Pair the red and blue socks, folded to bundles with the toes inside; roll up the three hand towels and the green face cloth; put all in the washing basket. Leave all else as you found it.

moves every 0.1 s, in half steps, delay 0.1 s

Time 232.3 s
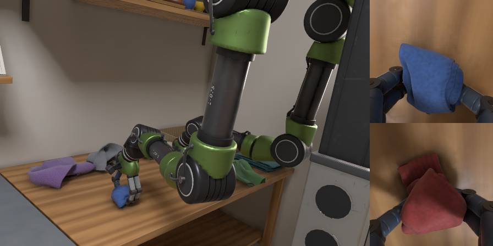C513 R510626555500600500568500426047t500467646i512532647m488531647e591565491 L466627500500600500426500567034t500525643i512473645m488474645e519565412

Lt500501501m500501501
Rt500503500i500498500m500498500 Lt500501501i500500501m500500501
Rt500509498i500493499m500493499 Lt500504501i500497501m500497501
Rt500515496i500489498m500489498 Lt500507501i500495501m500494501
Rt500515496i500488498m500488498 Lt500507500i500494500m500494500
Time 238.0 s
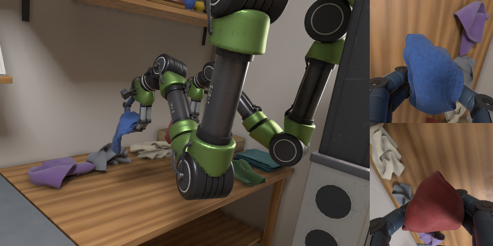C513 R507565558477595521551530420026t500478645i512521647m488522647e589565492 L466565505477595521429469564024t500521645i512479647m488481647e519565415

R502498497 L501498498
B500499500
B500491500
B501476500
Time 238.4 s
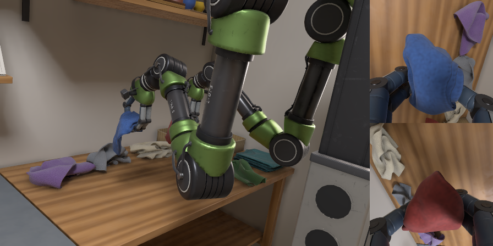C513 R507565558477595521551530420026t500478645i512521647m488522647e589565492 L466565505477595521429469564024t500521645i512479647m488481647e519565415

B502464500
B502460500
B501465500
B501479500
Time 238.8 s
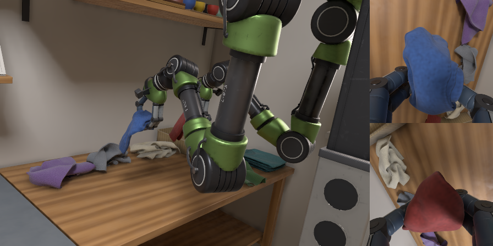C513 R518566570477595520551530420026t500478645i512521647m488522647e598565502 L477565517477595521430469564024t500521645i512479647m488481647e527564425

hold
hold
B500501500
B500499500
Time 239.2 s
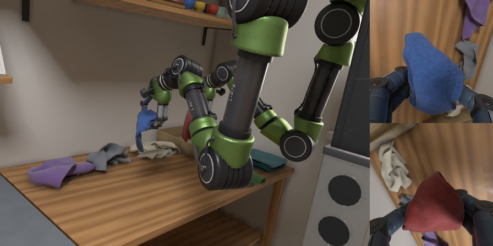C513 R519565572477595521552530420026t500478645i512521647m488522647e601565506 L478565519477595521429469564024t500521645i512479647m488481647e531565429

B500497500
B500496500
B500495500
B500495500
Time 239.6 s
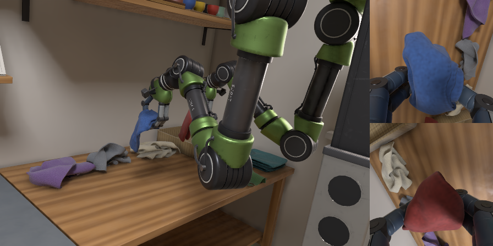C513 R520565573477595521551530420026t500478645i512521647m488522647e602565507 L479565520477595521429469564024t500521645i512479647m488481647e532564430

B500495500
B500495500
B500495500
B501494500
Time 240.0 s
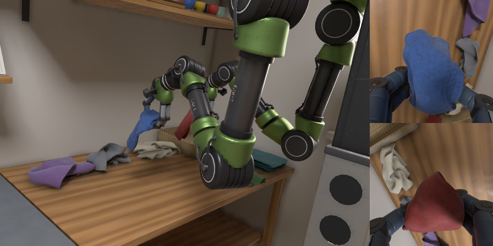C513 R521565574477595521552530420026t500478645i512521647m488522647e603565508 L480565522478595521429469564024t500521645i512479647m488481647e533565432

B501493500
B500492500
B500492500
B500492500
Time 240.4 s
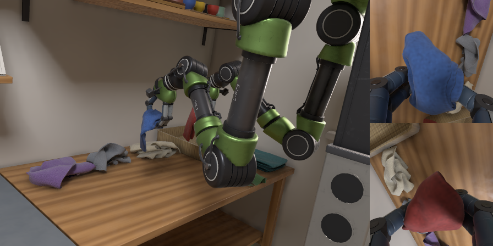C513 R523565577477595521552530420026t500478645i512521647m488522647e605565511 L482565524478595521429469564024t500521645i512479647m488481647e535565434

B500491500
B500491500
B501491500
B501490500
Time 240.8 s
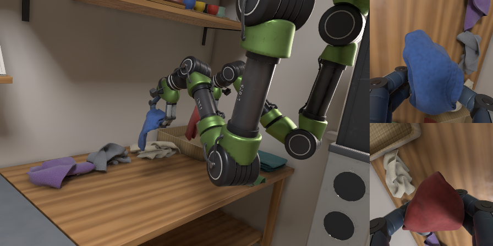C513 R526565580477595521552530420026t500478645i512521647m488522647e608565514 L485565527477595521429469564024t500521645i512479647m488481647e537565437

B501489500
B500490500
B500490500
B500489500
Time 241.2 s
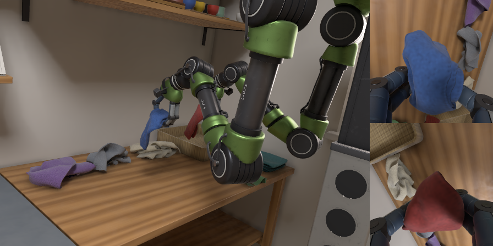C513 R529565584477595521552530420026t500478645i512521647m488522647e610565517 L488565531477595521429469564024t500521645i512479647m488481647e540565440

B501489500
B501490500
B500489500
B500489500
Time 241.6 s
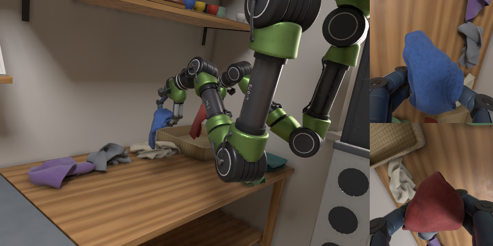C513 R532565587477595521552530420026t500478645i512521647m488522647e613565521 L491565534477595521429469564024t500521645i512479647m488481647e543565444

B501489500
B501489500
B500489500
B500490500
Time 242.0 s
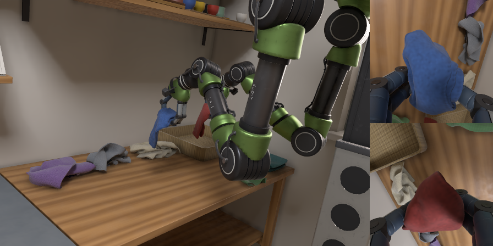C513 R535565590477595521552530420026t500478645i512521647m488522647e617565525 L494565538477595521429469564024t500521645i512479647m488481647e546565448

R501498498 B500490500
B501490500
B501490500
B500490500
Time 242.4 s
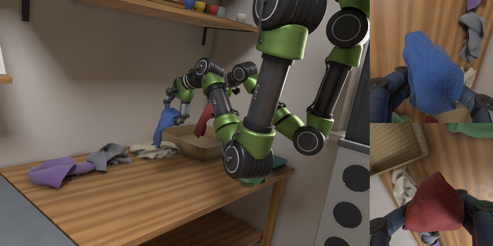C513 R538565594477595521552530420026t500478645i512521647m488522647e619565528 L497565542477595521429469564024t500521645i512479647m488481647e549565451

B500490500
B500491500
B501492500
B501492500
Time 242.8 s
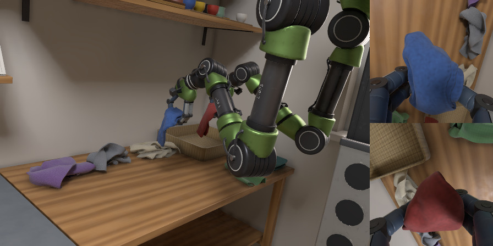C513 R541565598477595521551530420026t500478645i512521647m488522647e622565531 L500565545477595521429469564024t500521645i512479647m488481647e552565454

B500492500
B500492500
B500493500
B500494500
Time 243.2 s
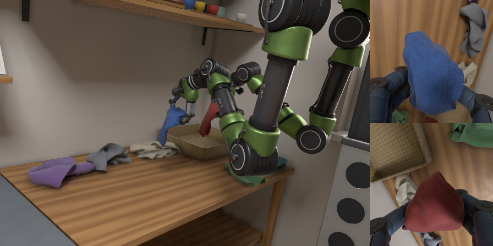C513 R543565600477595521552530420026t500478645i512521647m488522647e624565534 L502565547477595521429469564024t500521645i512479647m488481647e554565457

B500494500
B501494500
B501495500
B500496500
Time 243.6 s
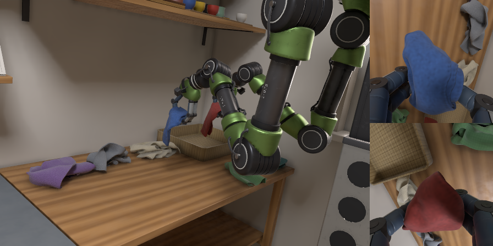C513 R544565602477595521552530420026t500478645i512521647m488522647e626565536 L503565549477595521429469564024t500521645i512479647m488481647e556565459

B500496500
hold
B500498500
B500498500
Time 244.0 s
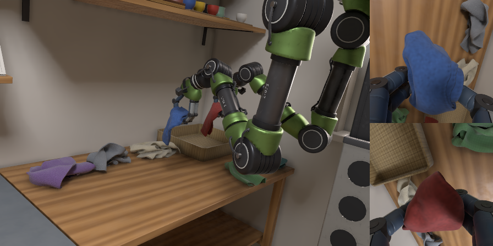C513 R545565603477595521551530420026t500478645i512521647m488522647e627565537 L504565551477595521429469564024t500521645i512479647m488481647e557565460

hold
hold
B500499500
hold
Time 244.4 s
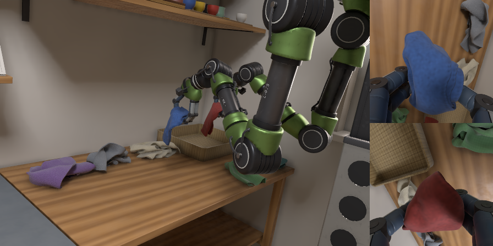C513 R545565604477595521552530420026t500478645i512521647m488522647e627565538 L504565551477595521429469564024t500521645i512479647m488481647e557565461

B500497500
B500496500
B500495500
B500494500
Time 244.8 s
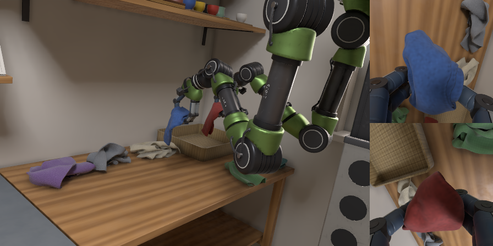C513 R546565604477595521552530420026t500478645i512521647m488522647e628565539 L505565552477595521429469564024t500521645i512479647m488481647e558565462

B500492500
B500491500
B501491500
B501491500
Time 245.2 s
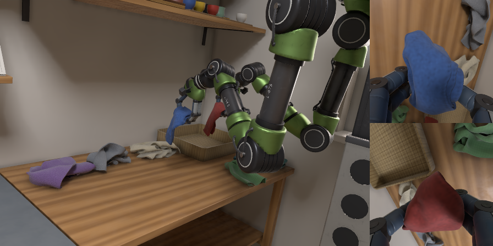C513 R548565607477595521552530420026t500478645i512521647m488522647e630565541 L507565554477595521429469564024t500521645i512479647m488481647e560565464

B500490500
B500490500
B501490500
B501490500
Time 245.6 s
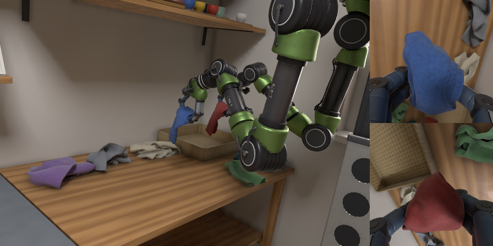C513 R551565611477595521552530420026t500478645i512521647m488522647e633565544 L510565558477595521429469564024t500521645i512479647m488481647e563565467

B500490500
B500490500
B500490500
B501491500
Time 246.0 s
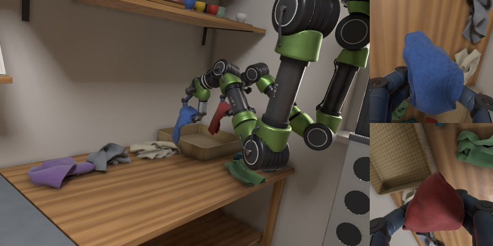C513 R554565614477595521552530420026t500478645i512521647m488522647e636565548 L513565561477595521429469564024t500521645i512479647m488481647e566565471

B501492500
B500493500
B500495500
B500496500
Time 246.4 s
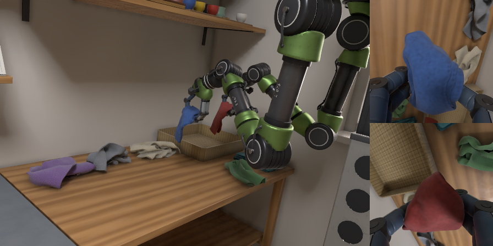C513 R556565617477595521552530420026t500478645i512521647m488522647e638565551 L515565564477595521429469564024t500521645i512479647m488481647e568565474

B500497500
B500498500
hold
B500499500
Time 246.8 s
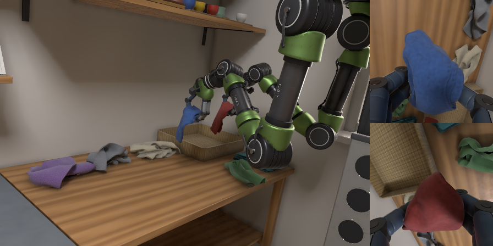C513 R557565618477595521552530420026t500478645i512521647m488522647e639565552 L516565565477595521429469564024t500521645i512479647m488481647e569565475

B500498500
B500497500
B500496500
B500494500
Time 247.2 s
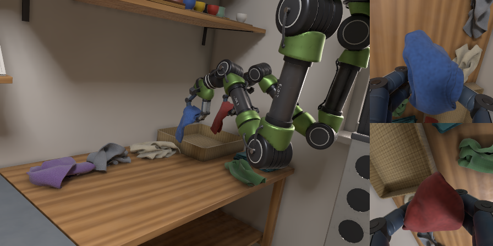C513 R557565618477595521552530420026t500478645i512521647m488522647e639565552 L516565565477595521429469564024t500521645i512479647m488481647e569565475

B501493500
B501493500
B500492500
B500491500
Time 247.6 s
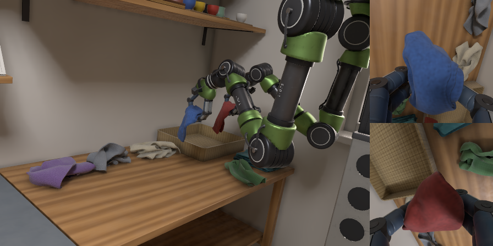C513 R559565621477595521552530420026t500478645i512521647m488522647e641565555 L518565568477595521429469564024t500521645i512479647m488481647e571565477

B500490500
B500490500
B501490500
B501490500
